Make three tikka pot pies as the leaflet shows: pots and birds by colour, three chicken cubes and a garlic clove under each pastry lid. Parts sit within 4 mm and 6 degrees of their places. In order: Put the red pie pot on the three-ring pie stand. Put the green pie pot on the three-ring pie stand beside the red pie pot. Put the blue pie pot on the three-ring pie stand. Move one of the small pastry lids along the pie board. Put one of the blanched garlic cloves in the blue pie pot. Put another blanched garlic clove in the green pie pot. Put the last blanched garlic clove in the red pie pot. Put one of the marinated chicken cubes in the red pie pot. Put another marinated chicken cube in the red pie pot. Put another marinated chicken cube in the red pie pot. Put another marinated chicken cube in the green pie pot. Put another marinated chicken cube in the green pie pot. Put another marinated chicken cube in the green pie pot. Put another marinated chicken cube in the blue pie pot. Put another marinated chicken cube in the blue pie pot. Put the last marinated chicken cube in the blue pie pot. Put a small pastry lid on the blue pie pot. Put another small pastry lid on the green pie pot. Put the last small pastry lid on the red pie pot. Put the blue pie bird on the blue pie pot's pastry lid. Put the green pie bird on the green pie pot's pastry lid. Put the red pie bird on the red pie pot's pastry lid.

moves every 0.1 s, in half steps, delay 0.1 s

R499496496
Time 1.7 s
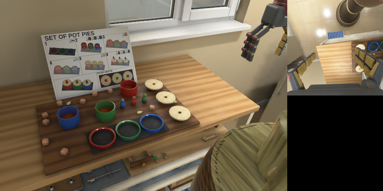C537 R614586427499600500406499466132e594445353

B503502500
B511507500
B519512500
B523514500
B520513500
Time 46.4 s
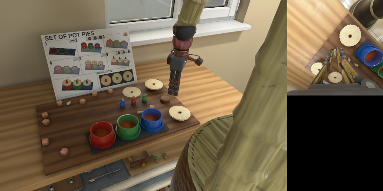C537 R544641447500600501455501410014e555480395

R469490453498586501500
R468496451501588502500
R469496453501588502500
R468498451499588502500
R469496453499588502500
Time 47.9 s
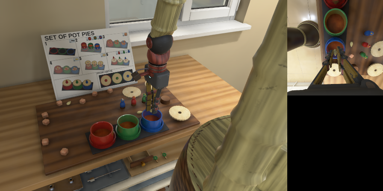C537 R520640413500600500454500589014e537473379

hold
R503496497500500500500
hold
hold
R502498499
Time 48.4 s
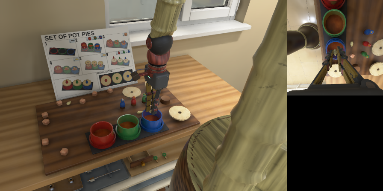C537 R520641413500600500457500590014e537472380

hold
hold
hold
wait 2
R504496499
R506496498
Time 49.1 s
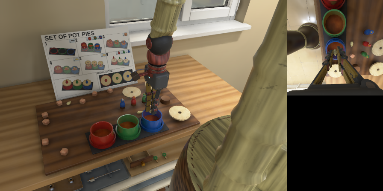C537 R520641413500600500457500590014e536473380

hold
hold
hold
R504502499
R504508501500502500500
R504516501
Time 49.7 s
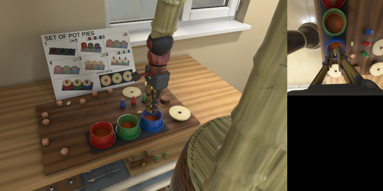C537 R520641413500600500457500590014e537473381

R502520501
R504522499
R503524497
R503526497
R502526499
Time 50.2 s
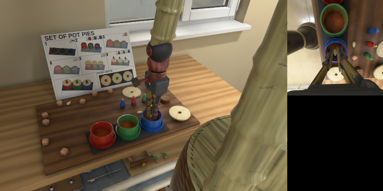C537 R520648413500600500458501591014e535478384

R502522499
R503518497
R502508499
R502502499500500500508
hold
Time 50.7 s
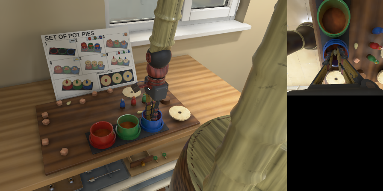C537 R520653413500600500458500591014e534483387

hold
hold
hold
hold
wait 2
R503482497
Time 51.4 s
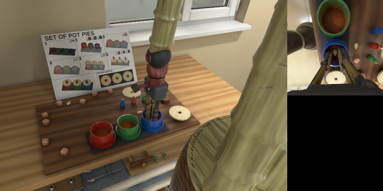C537 R520653413500600500458501591022e534483387

R503464497
R502440499
R502424499
R495418510500498500500
R486428521500494500500
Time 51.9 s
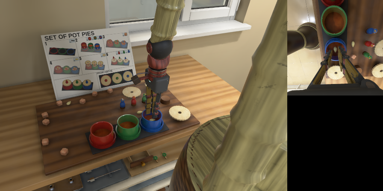C537 R520642413500600500458500591022e536474381

R466452546500490500500
R451476567500486500500
R449498568498486499500
R458514555500488500500
R476538530501492502500
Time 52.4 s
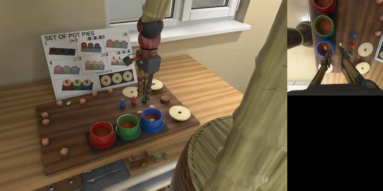C537 R510632425500600500449500586022e535471381

R495556510
R504570499
R504568499
R503552497
R501532498
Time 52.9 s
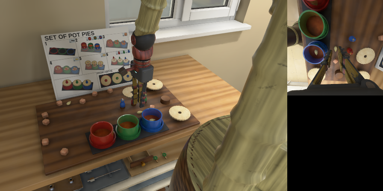C537 R507648430500600499446501584022e530484389

R503512497
hold
Re491504511
hold
hold
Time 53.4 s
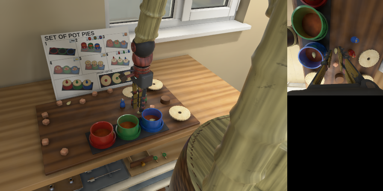C537 R507652430500600500446500584022e529487391

hold
hold
hold
R502502501500502500500
R503506503500504500500
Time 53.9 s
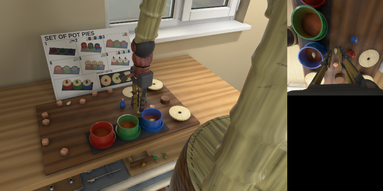C537 R507652430500600500447500585022e529487391

R503514503
R502518501
R502518499
R502516499
R503510497
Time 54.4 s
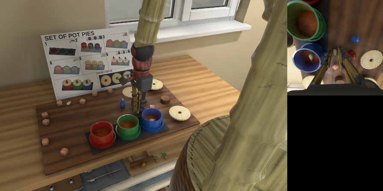C537 R507657431500600500448500585022e528491393

R503502497
hold
R502496499500500500490
hold
hold
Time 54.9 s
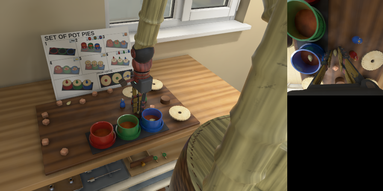C537 R507658431500600500448500585022e528492393

hold
hold
hold
hold
hold
R502482499
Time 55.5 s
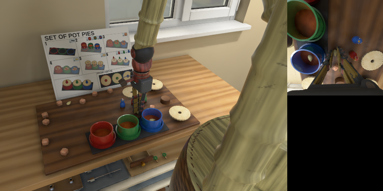C537 R507658431500600500448500585014e527492393

R504462499
R504436499
R503420495
R495414485500502500500
R490422466500504500500
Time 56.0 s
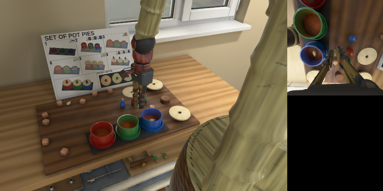C537 R507647430500600500448500585014e530483389

R479448437500506500500
R469472411500508500500
R465498398498510499500
R464514402498508501500
R475524424498506501500
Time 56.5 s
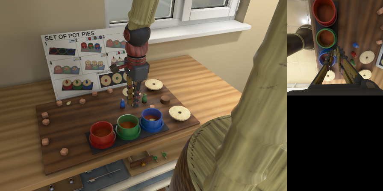C537 R501636413500600501453499588014e527471375

R485524450498504501500
R497514476
R502504491499502502500
hold
hold
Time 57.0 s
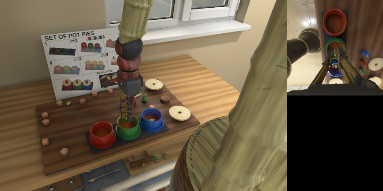C537 R497641401500600500457500590014e521473372

hold
hold
hold
hold
R502504499
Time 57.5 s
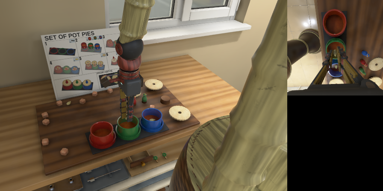C537 R496641401500600500457500590014e521473372

R500512500500498500500
R500518500
R502518499
R504522499
R502524499
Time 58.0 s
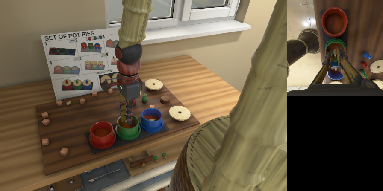C537 R496645401500600500456500590014e520476374

R501526498
R503524497
R504520499
R504514499
R502508499
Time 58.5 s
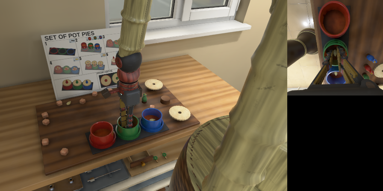C537 R496652401500600500456500590014e517482377

R502502499500500500508
hold
hold
hold
hold
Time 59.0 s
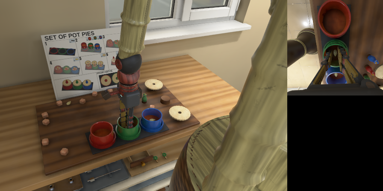C537 R496653401500600500456501590022e517484377

hold
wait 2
R502480499
R502462499
R502436499
R503422497500498500507
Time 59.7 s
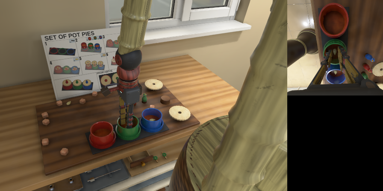C537 R496648402500600500456500590022e518480376

R494416502500490500500
R486424508500474500500
R470438519500450500500
R456452526499428498500
R445466531499416498500
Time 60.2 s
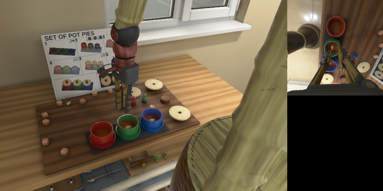C537 R491630404499600501434499575029e523467368

R443478534499412498500
R445488533500410500500
R445494533500408500500
R445496531500408500500
R445496531500408500500
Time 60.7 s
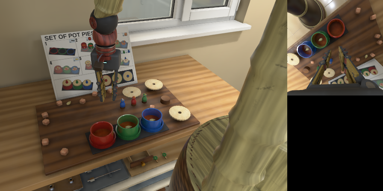C537 R475626413501600500400501502029e518469369

R443496532501408502500
R443496534501410502500
R443496534501410502500
R445496533500408500500
R445498531502408499500
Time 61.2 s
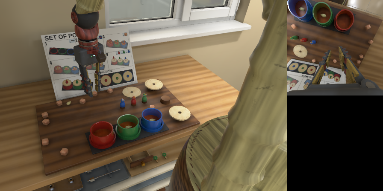C537 R459626422500600499432500426029e510477372

R443498532502408501500
R445504531501410502500
R445512533500410500500
R445526533500408500500
R443538532501408502500
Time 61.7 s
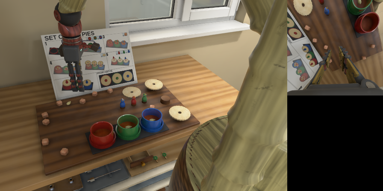C537 R444629431501600499510499401029e502487376

R443554532501408502500
R445566531502412501500
R454572527502422501500
R465570521501438502500
R481552512501462504500
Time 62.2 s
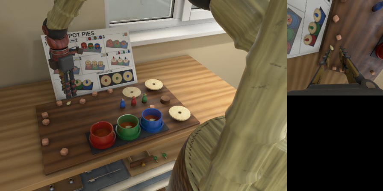C537 R429646439502600499577498437029e493510382

R495532504503482503500
R500510500
hold
hold
hold
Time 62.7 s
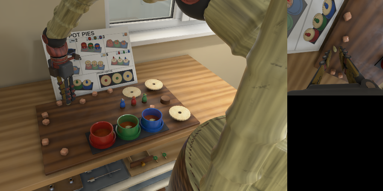C537 R427652440500600500585500447029e491519384

hold
hold
hold
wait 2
R504502501500498500500
R505508503500496500500
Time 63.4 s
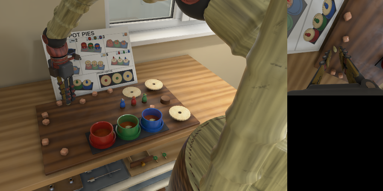C537 R426652440500600500585500447029e491519384

R506514500
R504516499
R503514497
R501512498
R502508499
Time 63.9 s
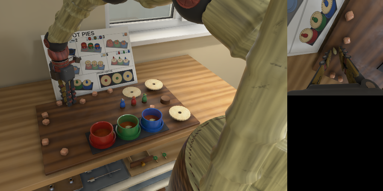C537 R427657441500600500586500449029e490523384

R504502499
R504496499
R503496497500500500483
R503496497
hold
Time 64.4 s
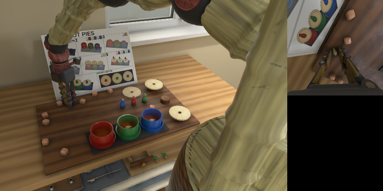C537 R427659441500600500586500449029e490524384

hold
hold
hold
hold
hold
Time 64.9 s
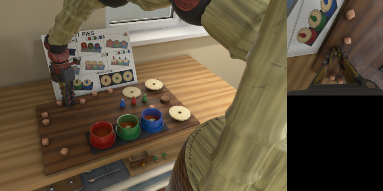C537 R427659441500600500586500449015e490524384

hold
hold
R504480499
R505460496
R510432491501504502500
R521418479500508500500
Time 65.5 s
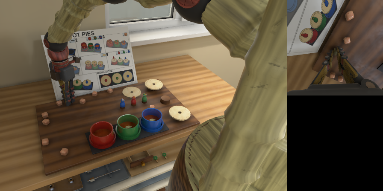C537 R427655441500600500586500449014e491521384

R539416457500514500500
R561428431498522501500
R574442415498530501500
R581456409498532499500
R582472404498534499500
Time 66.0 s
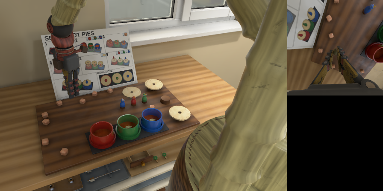C537 R438637428499600501576501435014e498494376

R582484404498534499500
R582496406498534499500
R583506408498534499500
R581518409498532499500
R574526415498528499500
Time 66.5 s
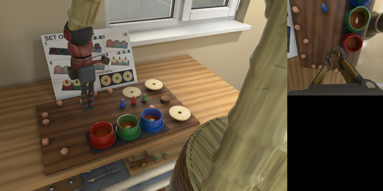C537 R460634403499600501553501415014e507477365

R556530437498522499500
R536526460499514498500
R518514482499506498500
R506502494
hold
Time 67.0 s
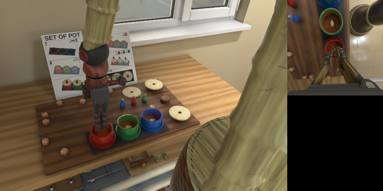C537 R473641389500600501537500407014e508476361

hold
hold
hold
hold
R504502501500492500500
R507508502500486500500
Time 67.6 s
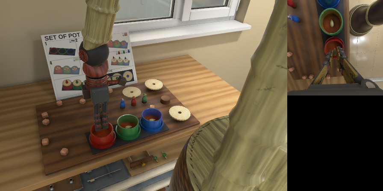C537 R473641389500600500538500407014e508476361

R507514502500488500500
R504518501
R503522497
R503526497
R501526498501500502500
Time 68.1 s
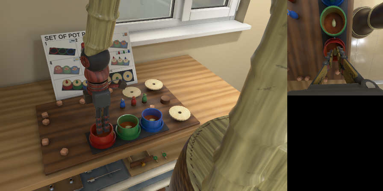C537 R473646390501600500544500410014e506480363

R502526499
R504522499
R504516499
R502508499
R502502499500500500509
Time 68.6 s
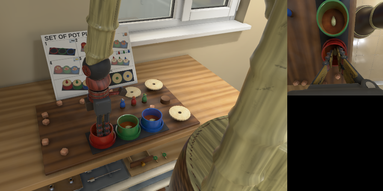C537 R473653390500600500544500410014e504485366

hold
hold
hold
hold
hold
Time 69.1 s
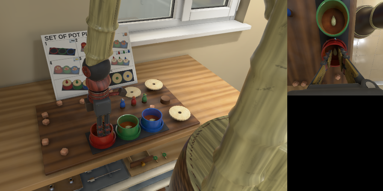C537 R473653390500600500544500410023e504486366

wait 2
R502480499
R502460499
R502438499
R505428496500500500511
R498438494500502500500
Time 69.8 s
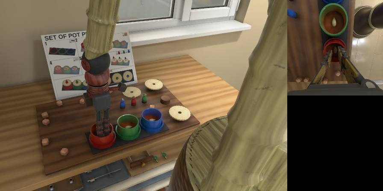C537 R473646390500600500544500410023e506480364

R489460491500506500500
R463482480499518498500
R434494470500532500500
R411508456500544500500
R401520449498550501500
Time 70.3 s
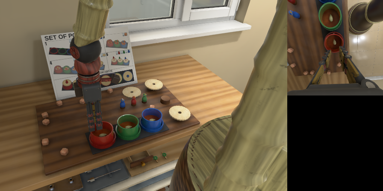C537 R465637386500600501532501405034e506475358

R398540447499550502500
R406554453499546502500
R433550464499536502500
R458532477499524502500
R484512490
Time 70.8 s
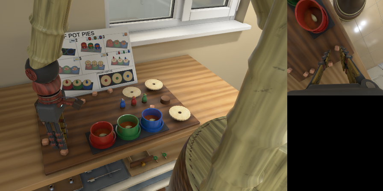C537 R440649374501600500491500400034e489488351

R499500496
R504496499501500502500
hold
Re486500508
hold
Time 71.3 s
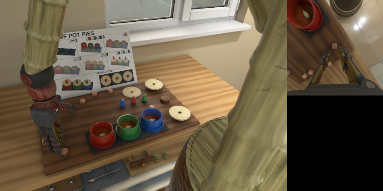C537 R438650372500600500486500401034e488490350

hold
hold
hold
hold
hold
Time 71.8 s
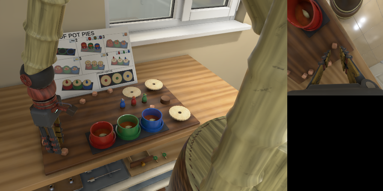C537 R438651372500600500486500401034e487490350

R506500500500510500500
R509506503500516500500
R509510502501512502500
R504514499
R503514497500502500500
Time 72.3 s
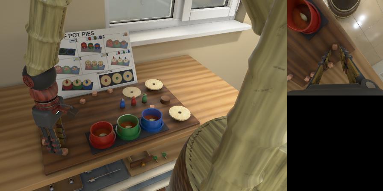C537 R439652373500600500478500402034e487491351

R502512499
R502506499
R504502499
hold
hold
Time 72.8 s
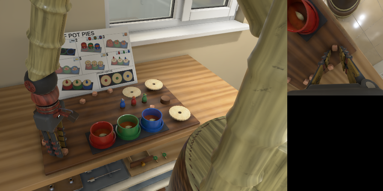C537 R439656373500600500477500403034e486494352

R502496499500500500484
hold
hold
hold
hold
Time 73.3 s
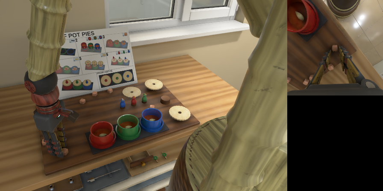C537 R439656373500600500478500403028e486494352

hold
hold
hold
R503484497500500500497
R506468498
R516444506501504502500
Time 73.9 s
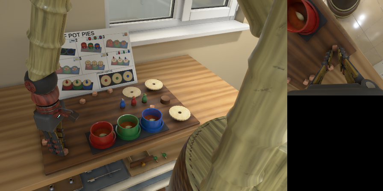C537 R439655373501600500478500403020e486493352

R535428512501510502500
R561422523500518500500
R583428533499526498500
R598448539499530498500
R600470541499530498500
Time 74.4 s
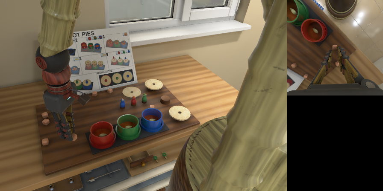C537 R450638378499600500466500406020e498477352

R597490537499530498500
R586502535499528498500
R566514524499520498500
R540516515502512499500
R520510504502506499500
